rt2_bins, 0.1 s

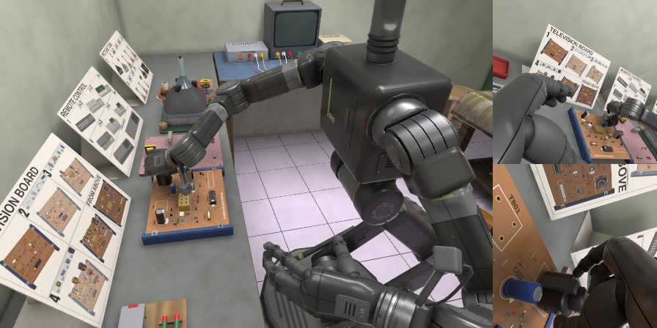R 567 -167 62, -1 -67 -75, 100 -2 -1, 34, tips 15 12 125, 15 80 125, 7 44 66, -10 42 57, -22 41 53. L 277 352 281, 9 -96 -27, -99 -8 -7, 96, tips 15 12 123, 21 -106 124, 4 -106 125, -13 -107 122, -28 -104 102. Base. Camera 414 658 685, -11 -79 -60, -99 15 -1

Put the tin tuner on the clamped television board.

0 128 128 135 128 128 128 162 128 128 128 128 128 128 128 128 130 128 128 128 128 127 129 128 128 128 128 128 128 0 128 128 128 128 128 128 128 128 128 128 128 128 128 128 128 128 128 128
